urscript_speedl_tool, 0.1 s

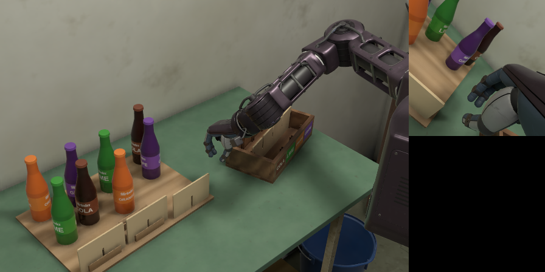R 42 791 1042, -7 100 6, -75 -9 66, 16, tips 13 25 104, 20 54 105, 6 54 105, -8 34 56, -18 33 50. Base. Camera 915, 1 58 82, 100 -1 0

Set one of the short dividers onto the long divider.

speedl(in_tool([0.222, -0.007, -0.003, 0.00, 0.00, 0.17]), a=5)
rq_move(204)
set_thumb([0.000, 0.000, 0.000])
set_index([0.000, 0.000, 0.000])
set_middle([0.000, 0.000, 0.000])
set_ring([0.000, 0.000, 0.000])
set_little([0.000, 0.000, 0.000])
set_base([0.000, 0.000, 0.00])
